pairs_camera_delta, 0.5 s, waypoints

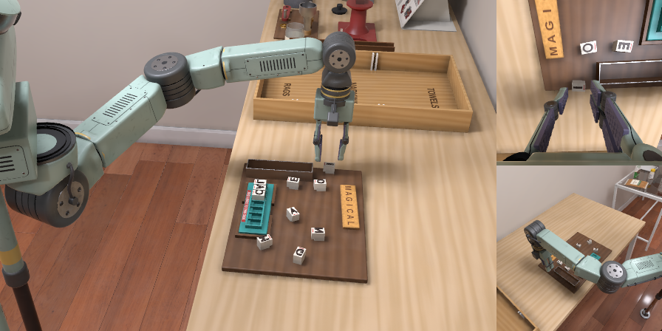R 189 -33 1418, 0 82 57, -99 -9 13, 38. Base. Camera 852, 0 -82 -57

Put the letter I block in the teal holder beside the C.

position x=+1 y=+21 z=+13 rotation rx=+0.1 ry=+0.1 rz=-0.2 | base forward=+0 left=+0 turn_left=+0.0
